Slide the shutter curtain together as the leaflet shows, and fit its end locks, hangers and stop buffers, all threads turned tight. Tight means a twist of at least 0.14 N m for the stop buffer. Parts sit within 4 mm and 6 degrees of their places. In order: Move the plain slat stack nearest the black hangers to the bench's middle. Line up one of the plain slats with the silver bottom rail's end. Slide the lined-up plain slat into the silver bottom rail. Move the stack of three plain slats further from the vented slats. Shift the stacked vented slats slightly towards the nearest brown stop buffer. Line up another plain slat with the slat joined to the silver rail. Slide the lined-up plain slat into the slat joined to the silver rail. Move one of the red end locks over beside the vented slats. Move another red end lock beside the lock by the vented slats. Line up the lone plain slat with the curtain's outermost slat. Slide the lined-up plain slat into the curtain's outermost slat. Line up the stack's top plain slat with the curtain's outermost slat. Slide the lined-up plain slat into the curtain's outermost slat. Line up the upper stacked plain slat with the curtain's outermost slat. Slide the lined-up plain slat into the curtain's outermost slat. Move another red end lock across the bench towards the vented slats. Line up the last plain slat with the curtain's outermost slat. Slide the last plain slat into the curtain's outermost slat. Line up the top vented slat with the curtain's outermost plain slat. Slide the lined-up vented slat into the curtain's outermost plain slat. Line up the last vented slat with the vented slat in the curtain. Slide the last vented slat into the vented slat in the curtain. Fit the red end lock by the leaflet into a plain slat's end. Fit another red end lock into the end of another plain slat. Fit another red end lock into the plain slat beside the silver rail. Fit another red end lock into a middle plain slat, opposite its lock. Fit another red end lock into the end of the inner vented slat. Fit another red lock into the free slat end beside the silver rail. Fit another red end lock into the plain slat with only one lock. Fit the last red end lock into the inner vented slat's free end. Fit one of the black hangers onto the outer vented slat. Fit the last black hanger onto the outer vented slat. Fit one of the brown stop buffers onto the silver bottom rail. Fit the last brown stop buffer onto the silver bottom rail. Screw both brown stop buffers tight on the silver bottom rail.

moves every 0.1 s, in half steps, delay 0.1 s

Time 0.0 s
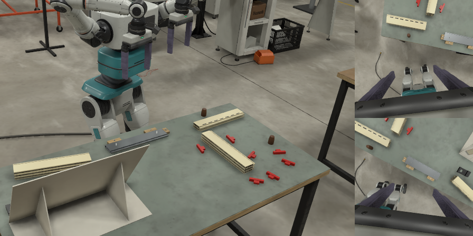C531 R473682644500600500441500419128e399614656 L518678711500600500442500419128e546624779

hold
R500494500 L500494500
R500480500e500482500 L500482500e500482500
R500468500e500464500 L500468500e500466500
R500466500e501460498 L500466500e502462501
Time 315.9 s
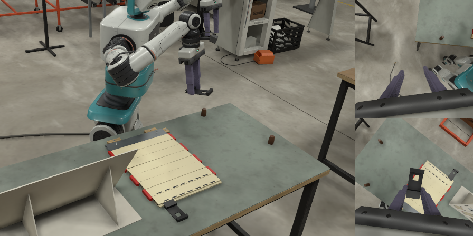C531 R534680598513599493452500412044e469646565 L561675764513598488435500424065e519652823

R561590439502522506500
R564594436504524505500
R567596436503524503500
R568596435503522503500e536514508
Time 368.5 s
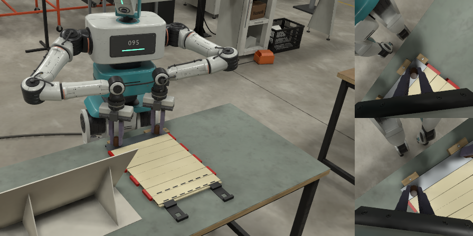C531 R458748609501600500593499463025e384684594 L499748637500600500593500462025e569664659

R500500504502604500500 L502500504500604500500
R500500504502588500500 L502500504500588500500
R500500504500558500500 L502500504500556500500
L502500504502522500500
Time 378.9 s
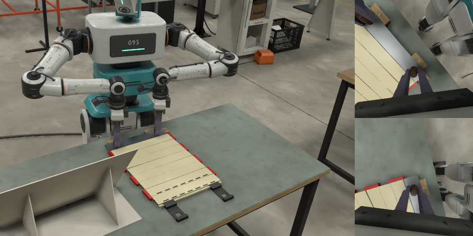C531 R458748609501600499485501599025e385676592 L500748637501600499496501600025e570672662

R495502507504526502500 L495500509502558502500
R495502509502534502500 L495500509502578500500
R495502509502538502500 L495502509504584500500
R497502508502534502500 L495502507504578500500
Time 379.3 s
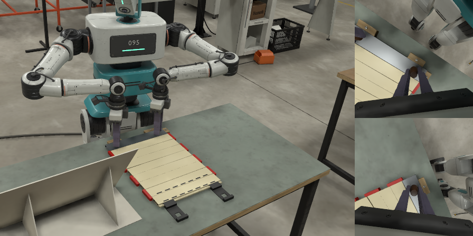C531 R458748609500600500504500600025e385677592 L499748637501600499539500592025e569670661

R497502508502526500500 L497502508502558500500
R495500509502514500500 L499500506502530500500
L499500506
R493500511502502502500 L499500506
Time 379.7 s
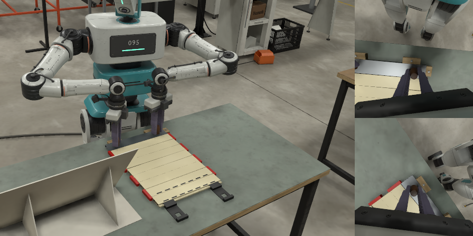C531 R458748609501600500519500598025e384678592 L499748637501600500567500574025e569670660

L499500508
hold
R493502513
hold
hold
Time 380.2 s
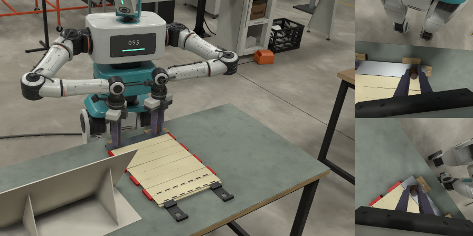C531 R458748609501600499520501598025e384678592 L499748637501600500567500574024e569670660

R500500502500500500500 L500500502500500500500
hold
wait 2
R500500500 L500500500
hold
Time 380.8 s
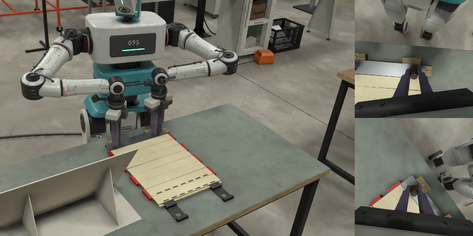C531 R458748609501600499520501598025e384678592 L499748637501600500567500574024e569670660

hold
hold
R500500500500500500513 L500500500500500500513
hold
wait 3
